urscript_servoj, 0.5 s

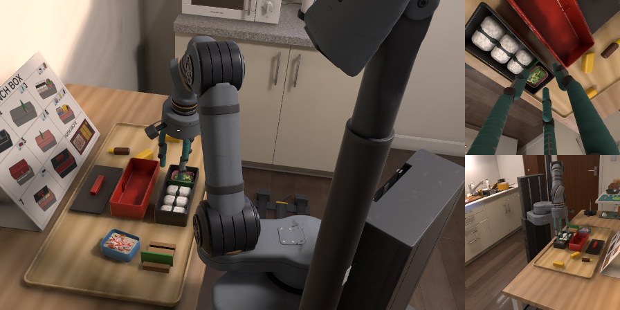R joints -44 76 20 108 -8 51 6, 507 -78 897, 17 -3 -99, 81 58 12, 57. Torso joints 666. Base. Camera -215 601 1672, 50 -63 -59, -75 -66 7
servoj([-0.7723, 1.3282, 0.3446, 1.8807, -0.1472, 0.8830, 0.1124])
rq_move(142)
set_torso([0.666])
set_base([0.000, 0.000, 0.0000])

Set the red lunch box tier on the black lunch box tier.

servoj([-0.7707, 1.1763, 0.3632, 1.7612, -0.2660, 1.0922, 0.2412])
rq_move(24)
set_base([0.000, 0.000, 0.0002])
